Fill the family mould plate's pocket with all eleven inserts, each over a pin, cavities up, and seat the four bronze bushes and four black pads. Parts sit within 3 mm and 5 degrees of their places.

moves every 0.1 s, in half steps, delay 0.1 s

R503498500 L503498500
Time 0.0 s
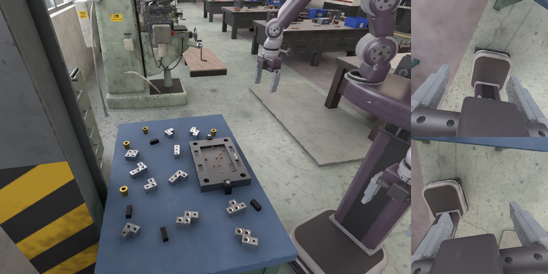C535 R564602486501600500453500588094e608492474 L613624341500600500453500588094e642505354

R503492500 L503494500
R503480500e500482500 L503482500e500482500
R503468500e497470500 L503470500e499470499
R503468500e496468501 L501468499e497470497
R503482500e497482500 L503482500e499482499
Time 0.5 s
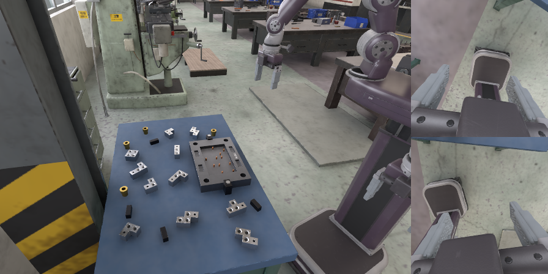C535 R564597486501600500453500588094e608487474 L613619341500600500453500588094e642500354

hold
L503498500
hold
hold
hold
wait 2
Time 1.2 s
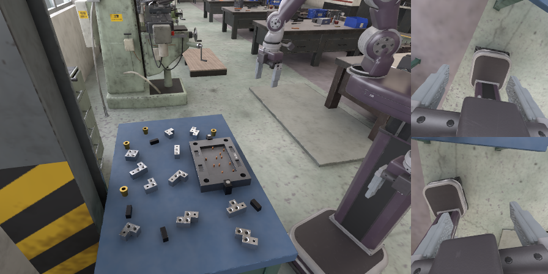C535 R564596486501600500453500588094e608486474 L613618341500600500453500588094e642499354

B503495502
B507488505
B512480508
B517472510
B522465513
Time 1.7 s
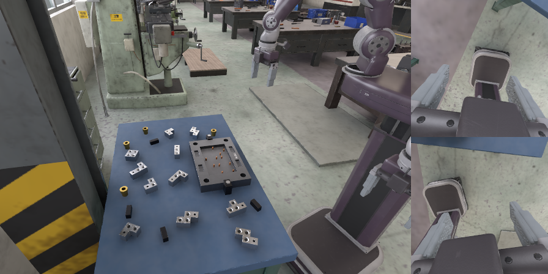C535 R556596488501600500451500587094e599486477 L608618343500600500451500587094e636499357

B525459515
R499500501 B529453517
B532448519
B535445521
B536442522
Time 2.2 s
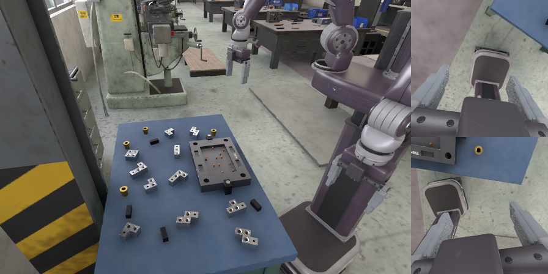C535 R526596494501600500446500584094e570486486 L587618353500600500446500584094e615499369

B537440523
B538438523
B539439523
B538440523
B536442522
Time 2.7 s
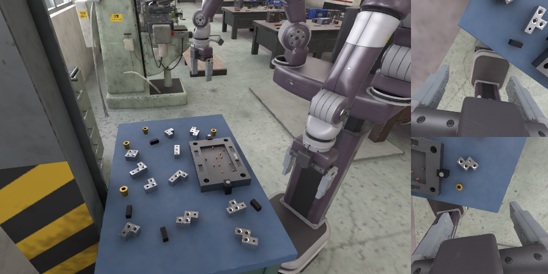C535 R488596499501600500439501579094e533486494 L560618363501600500439500579094e587499381

B534444521
B532448520
B529453518
B525459515
B521466513
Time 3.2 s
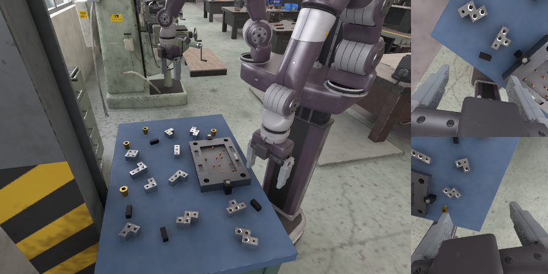C535 R456596500501600500434501575094e502486499 L538618370501600500434500575094e564499390

B517473510
B513480507
B508487505
hold
hold
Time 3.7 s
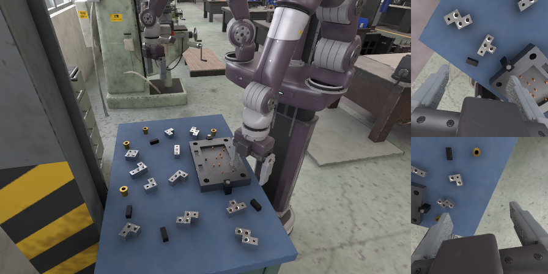C535 R445596500501600500432501573094e491486500 L530618372501600500432500573094e556499392

hold
hold
hold
R500502500500498500462 L497502500500502500462
R503516497500490500500 L486514497500508500500
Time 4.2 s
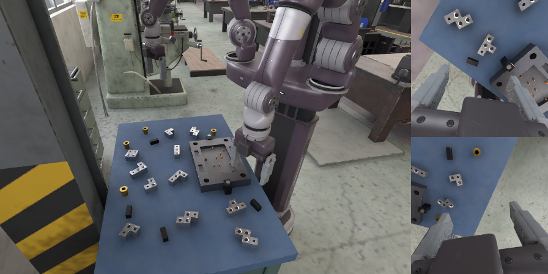C535 R446596500501600500431500573073e491486500 L530618372500600500432500573079e555499392

R510534493500478500500 L470530493500518500500
R514560486500458500500 L439556488500534500500
R518580479500440500500 L409578481500550500500
R519592474500428500500 L389588476500560500500
R521594473500422500500 L384590476500564503500
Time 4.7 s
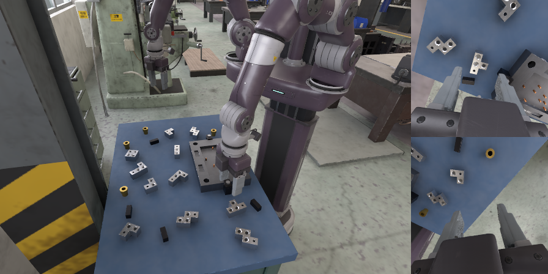C535 R449613495502600501408501538056e482495497 L512634368502600501461500592056e542518389

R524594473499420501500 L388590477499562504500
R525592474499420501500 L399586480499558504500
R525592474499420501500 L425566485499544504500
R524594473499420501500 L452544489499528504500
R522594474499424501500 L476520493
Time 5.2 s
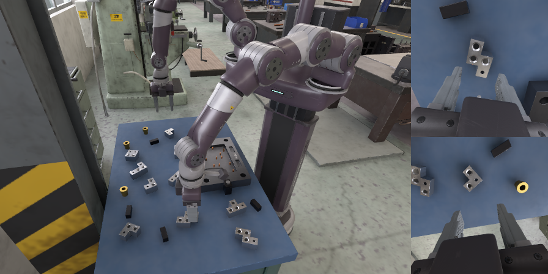C535 R454639488502600501406502467056e471514491 L489654364501600501504499600056e532548389

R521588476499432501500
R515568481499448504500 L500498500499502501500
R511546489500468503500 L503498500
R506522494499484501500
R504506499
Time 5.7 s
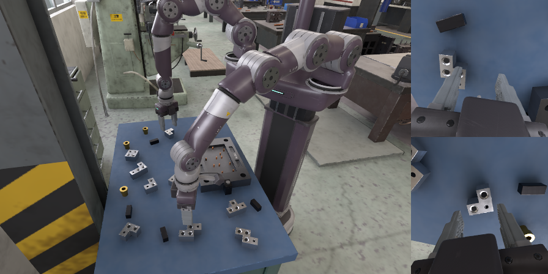C535 R457655484501600501426501432056e467528486 L488655363501600500506500600056e532550389

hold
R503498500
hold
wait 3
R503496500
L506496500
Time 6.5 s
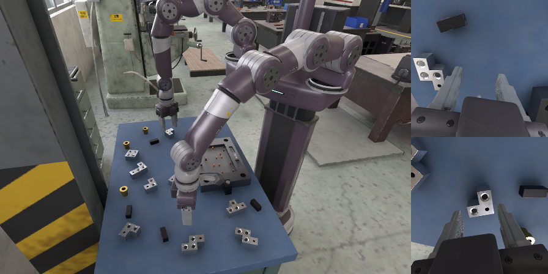C535 R457655484501600500426501432056e466528486 L488655363501600500506500600056e532550389

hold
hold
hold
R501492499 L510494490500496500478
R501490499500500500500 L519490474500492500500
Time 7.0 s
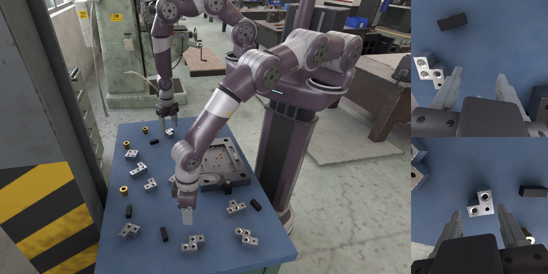C535 R457655484501600500426501432056e466528486 L488654363501600500506500600056e532549389

R501496499 L538492444501484501500
R504504499 L550498423501478501500
L547502429500480500500
R501500499 L535506450497486500500
L519504474
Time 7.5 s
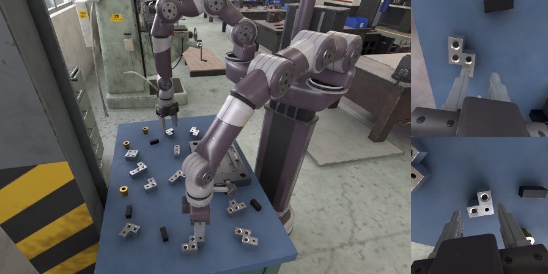C535 R458655484501600500426501432056e466528486 L497654348500600501491499600034e539551380

hold
L501498499500500500500
hold
L503498500
L501500501
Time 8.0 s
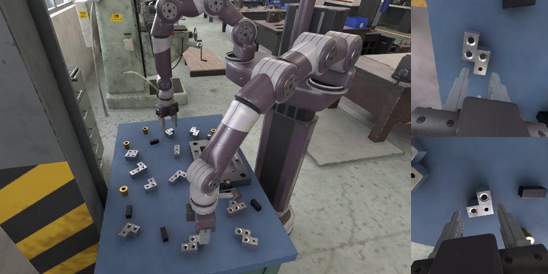C535 R457655484501600500426501432056e466528486 L499654346500600500489500599034e539551379

L500512500
L499522501500498500500
L500526500
L501522501
L503512500
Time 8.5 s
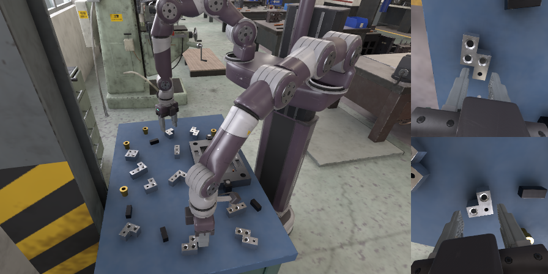C535 R457655484501600500426501432056e466528486 L498659346501600501488499599034e539558379

L501502501499500501466
hold
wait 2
L503496500
hold
L503492503500502500500
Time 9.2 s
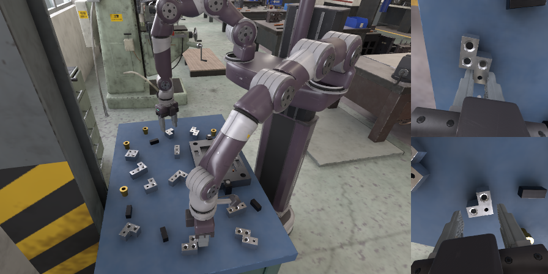C535 R457655484501600500426501432056e466528486 L498660346500600500488500599021e539558379

L504474513500508500500
L506452531499518501500
L515426568499536501500
L522410603500554500500
L530428624501568499500
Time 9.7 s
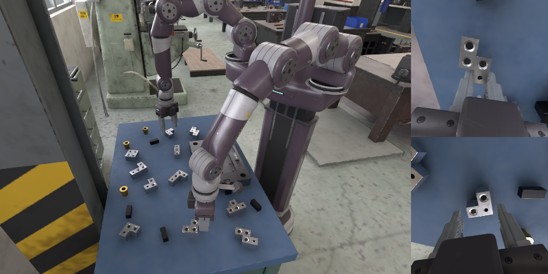C535 R457655484501600500426501432056e466528486 L500647358499600499514501599021e538536385

L531460634503572497500
L531486634503574497500
L530494633501574499500
L533498635503576500500
L531498637503576500500
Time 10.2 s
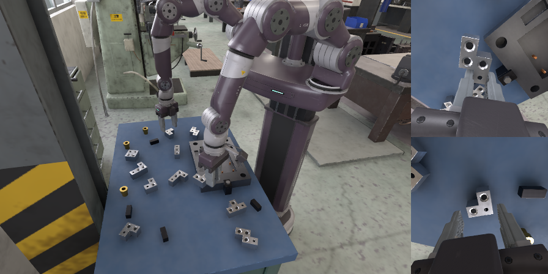C535 R457655484501600500426501432056e466528486 L508642393500600500572500569021e534521403

L530504633501572501500
L530512624500568500500
L524524596501552499500
L516530563503534500500
L509522531503518500500
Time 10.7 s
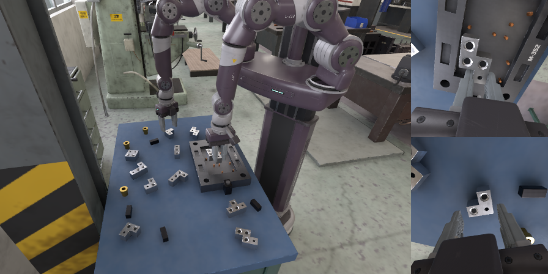C535 R457655484501600500426501432056e466528485 L514647420500600500597500525021e531522422

hold
hold
hold
hold
L506500500500500503500
L507506499
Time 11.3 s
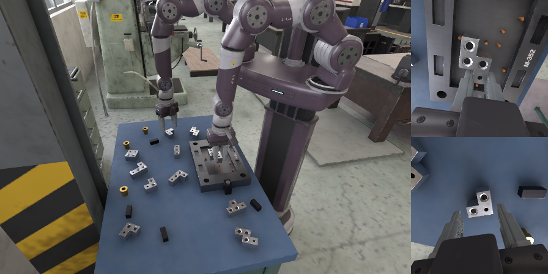C535 R457655484501600500426501432056e466528486 L514649422501600500598499521021e530523422

L507508499
L506508500
L503506500
L503508500
L503508500
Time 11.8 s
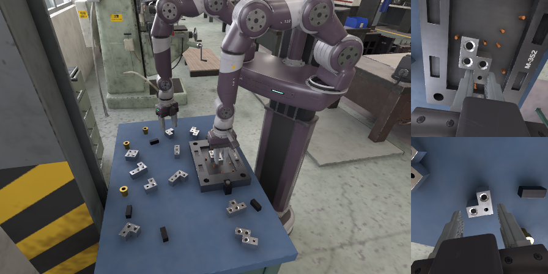C535 R457655484501600500426501432056e466528486 L515651421500600500598500521021e529526422

L503508500
L503508500
L503508500
L503504500
hold
